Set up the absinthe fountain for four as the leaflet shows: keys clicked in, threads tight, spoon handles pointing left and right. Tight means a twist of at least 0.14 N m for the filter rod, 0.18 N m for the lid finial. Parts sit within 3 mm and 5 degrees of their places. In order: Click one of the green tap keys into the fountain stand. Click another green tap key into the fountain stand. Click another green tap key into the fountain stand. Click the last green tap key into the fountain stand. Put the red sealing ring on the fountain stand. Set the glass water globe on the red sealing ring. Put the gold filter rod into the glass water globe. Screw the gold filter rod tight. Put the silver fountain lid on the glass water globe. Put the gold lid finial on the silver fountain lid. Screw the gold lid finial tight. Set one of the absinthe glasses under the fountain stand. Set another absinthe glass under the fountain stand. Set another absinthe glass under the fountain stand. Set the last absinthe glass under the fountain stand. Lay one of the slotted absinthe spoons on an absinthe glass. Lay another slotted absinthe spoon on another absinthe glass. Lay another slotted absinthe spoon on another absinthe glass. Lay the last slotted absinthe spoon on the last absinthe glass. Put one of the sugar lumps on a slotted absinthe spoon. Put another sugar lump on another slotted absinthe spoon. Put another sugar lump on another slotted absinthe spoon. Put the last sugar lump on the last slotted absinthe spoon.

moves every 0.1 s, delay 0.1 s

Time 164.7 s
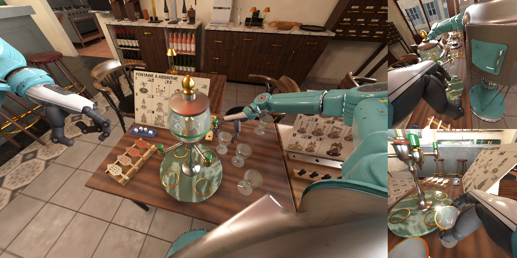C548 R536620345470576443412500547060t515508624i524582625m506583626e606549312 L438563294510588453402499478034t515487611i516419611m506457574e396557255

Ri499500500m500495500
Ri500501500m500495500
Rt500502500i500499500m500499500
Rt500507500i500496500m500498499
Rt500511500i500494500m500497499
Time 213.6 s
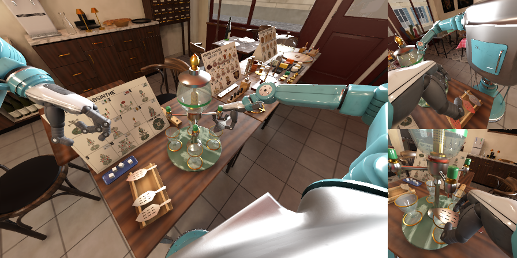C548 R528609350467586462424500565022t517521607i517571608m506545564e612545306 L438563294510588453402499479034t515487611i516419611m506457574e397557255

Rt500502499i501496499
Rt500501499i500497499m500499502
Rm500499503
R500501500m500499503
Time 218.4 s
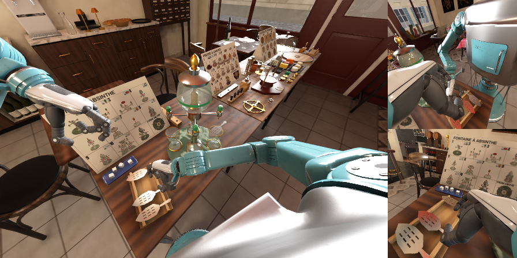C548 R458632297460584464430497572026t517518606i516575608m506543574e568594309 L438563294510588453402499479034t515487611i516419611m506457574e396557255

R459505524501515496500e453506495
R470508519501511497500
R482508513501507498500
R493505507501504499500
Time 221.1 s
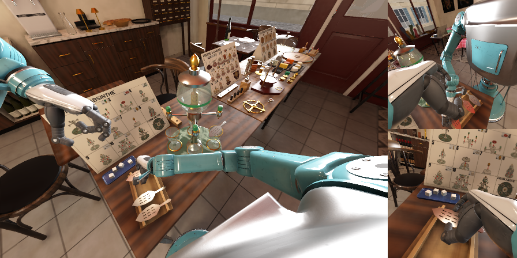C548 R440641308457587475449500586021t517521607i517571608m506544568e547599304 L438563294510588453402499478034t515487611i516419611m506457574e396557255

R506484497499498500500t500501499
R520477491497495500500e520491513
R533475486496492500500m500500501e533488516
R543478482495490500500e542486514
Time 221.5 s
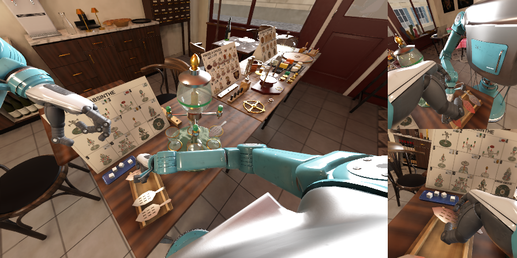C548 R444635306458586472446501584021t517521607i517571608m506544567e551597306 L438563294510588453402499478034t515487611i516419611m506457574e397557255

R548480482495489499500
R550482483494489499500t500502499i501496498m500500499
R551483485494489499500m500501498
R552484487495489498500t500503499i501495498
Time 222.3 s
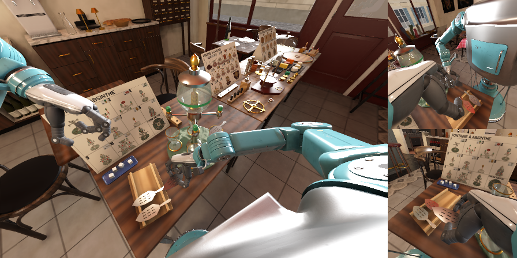C548 R486619293473582450424513563022t517521607i517571608m506545565e591577312 L438563294510588453402499478034t515487611i516419611m506457574e396557255

R554488508496493497500
R553489515497494497500
R551489521498495498500
R548490528498496498500
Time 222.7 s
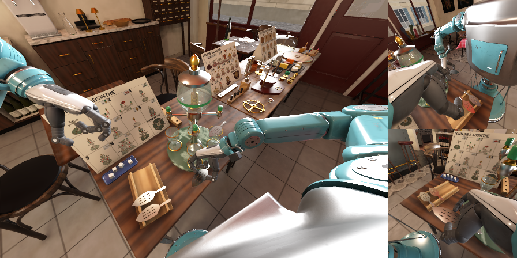C548 R506615295480580444419519555022t517521607i517571608m506545563e610557306 L438563294510588453402499478034t515487611i516419611m506457574e396557255

R545492533499498498500
R541493538500499498500
R537494542
R533494546501500498500
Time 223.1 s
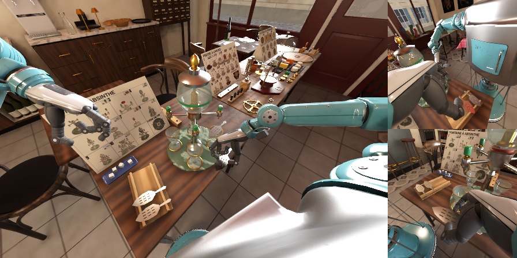C548 R527611308485580442417522551022t517521607i517571608m506545563e618544298 L438563294510588453402499478034t515487611i516419611m506457574e396557255

R527495549502502498500
R520495551502503499500
R512496553503503500500
R503496555504504500500
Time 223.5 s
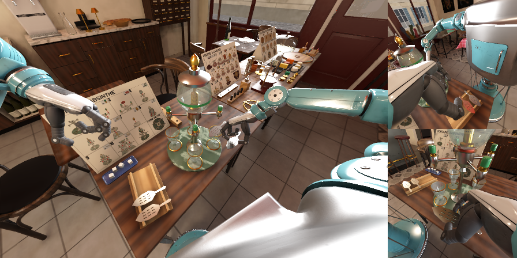C548 R540608331485582444418522554022t517521607i517571608m506545563e618544299 L438563294510588453402499478034t515487611i516419611m506457574e396557255

R492496554505504501500e479517524
R481496550505504502500
R471497546505504503500
R464498541506504504500
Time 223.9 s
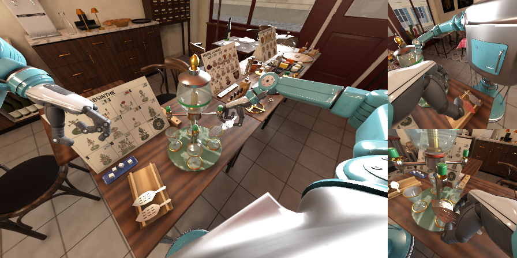C548 R537606354480584450421517559022t517521607i517571608m506545563e609552308 L438563294510588453402499479034t515487611i516419611m506457574e396557255

R457498536506504504500
R452500530506504504500
R449503523506504504500
R448507516505503505500e468510516
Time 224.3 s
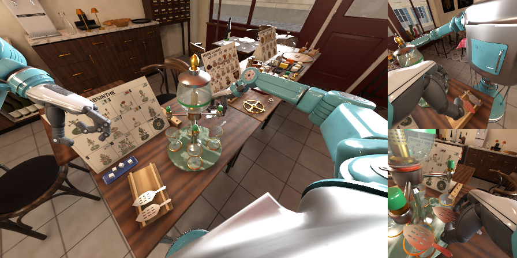C548 R520606369473586457423508564022t517521607i517571608m506545563e595559318 L438563294510588453402499479034t515487611i516419611m506457574e396557255

R454511508504502504500
R466513500503501502500
R480511496502501501500
R492505497t499503499
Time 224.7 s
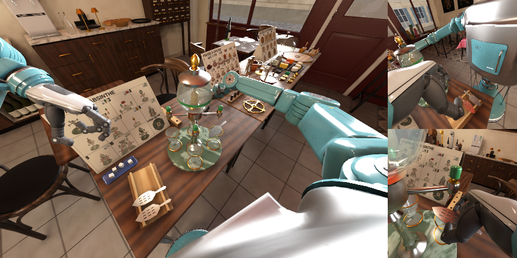C548 R502610373468586462425501566022t517521607i517571608m506545563e583563323 L438563294510588453402499479034t515487611i516419611m506457574e397557255

Rt499501499i500497499m500500501
Rm500500503
Rm500499504
R499502501501499501500
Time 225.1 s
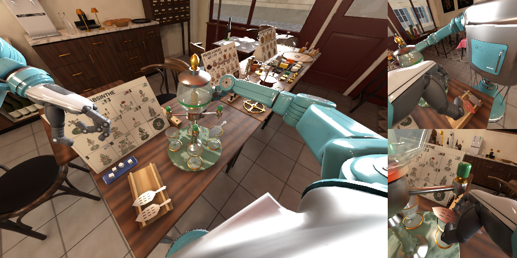C548 R499611373467587463425500567022t516521607i517571608m506545564e583564323 L438563294510588453402499479034t515487611i516419611m506457574e397557255

R499507502501498501500
R499509502
R500508501
R500505500
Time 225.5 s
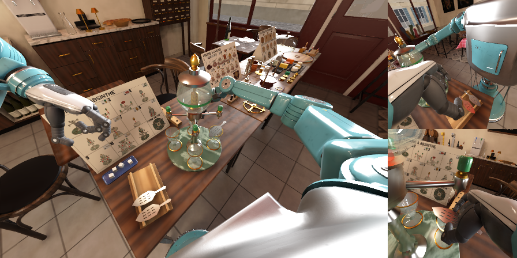C548 R499613373467587463424499565021t516521607i517571608m506544567e581565323 L438563294510588453402499479034t515487611i516419611m506457574e397557255

hold
R500501500
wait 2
Ri500499500
R500501500499501499500t500500501i500499500 L501501499500501500500t500498496i500503496
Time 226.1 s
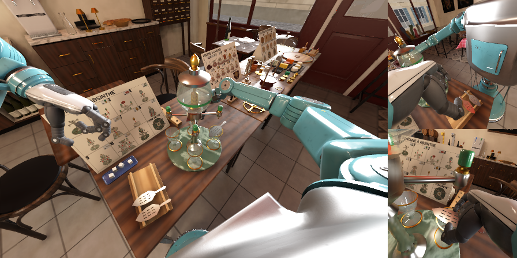C548 R499615374467587463424499565021t516521607i517571608m506544567e581566323 L438563294510588453402499478034t515487611i516419611m506457574e396557255

Rt500499500i500501500 L505508494500504500500t501496496i501505496e498502497
Rt500498500i500502500 L510517488500508500500t501496497e495504494
Rt500497500i500503500 L515527482500513500500i500501500e493504492
R500500500 L519534478501517500500t501492498i501507498m500500498e493503492
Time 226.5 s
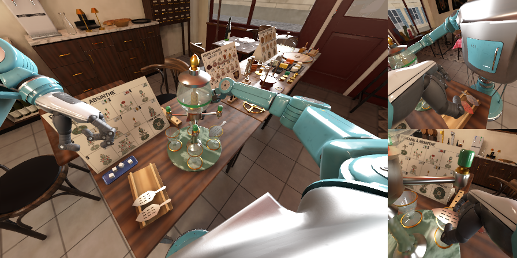C548 R499615374467587463425500566023t516520607i517571607m506544567e581566323 L441568291506588453401499487028t516483607i516424608m506457574e396558254

R501494502500499500500 L520538477501518500500t500498499i500503499m500500499e494501494
R505486502501499501500t499498500i499502501 L520540478500518500500t500501500i500499500m500500501e498501497
R516479502t499500499m500500501 L520543480499519499500i499497501m500500501e505509502
R528477500i500501500m500500504 L520545483499519499500e511512506
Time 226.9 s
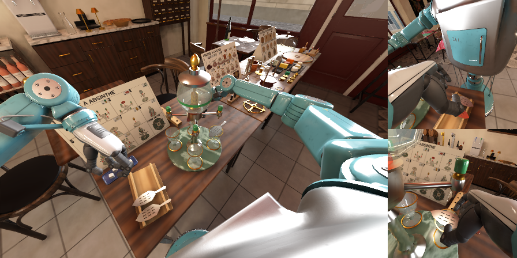C548 R501611374467587463424499565026t516518607i516574608m506544567e582565323 L449585281492588453401499514025t516481606i517426607m506457574e394559251

R539479498t500501500m500500505 L518546488499518499500e515513510
R544481495m500500505 L516545492499518499500e519515511
R538486495 L513543494499519499500e522514513
R527489497499499500500m500500502 L510538496499519500500e522506515
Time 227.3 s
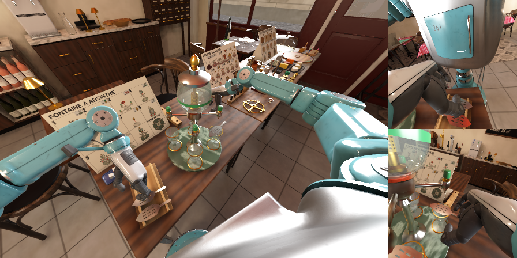C548 R515603373466587464424498565025t516519607i517575608m506544572e593559319 L455602276482587455407501538027t516482607i516425607m506457574e400565255

R514494499 L508534497500518501500e521502515
L507530497500518501500e520499514
L506529495500519500500e520502512
L505528495501519500500
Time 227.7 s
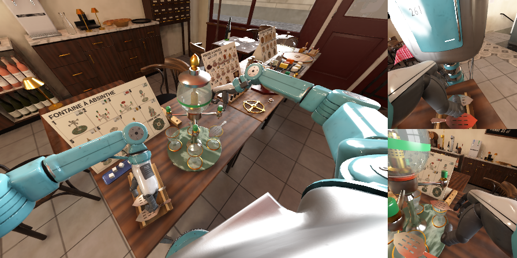C548 R522600372467587463424499565025t516519607i517575608m506543574e598557317 L459619275468587461424501564027t516482607i516425607m506457574e409567261

L504529495501518501500
L504529495501518501500
L503526496501514500500
L502521498500510500500
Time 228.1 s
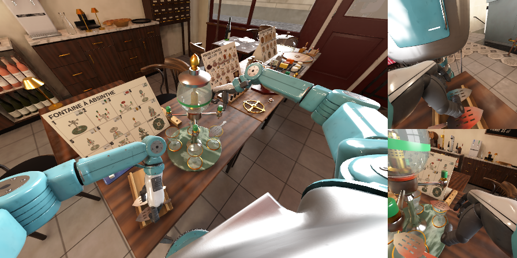C548 R522600372467587462424499565025t516519607i517575608m506543574e597557317 L460631273459587472443500583027t516482607i516425607m506457574e418571264

L500513499
hold
L500500500501500500500
hold
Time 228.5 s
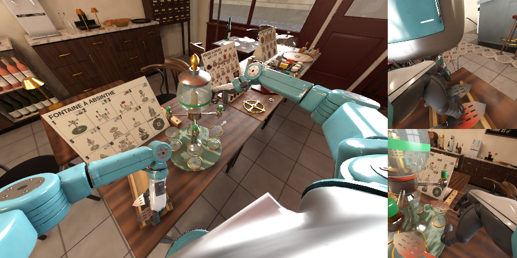C548 R522600372467587462424499565025t516519607i517575608m506543574e597557317 L460636273457586474449500586027t516482607i516425607m506457574e422574264

hold
L501506500
L502511499
L502513499
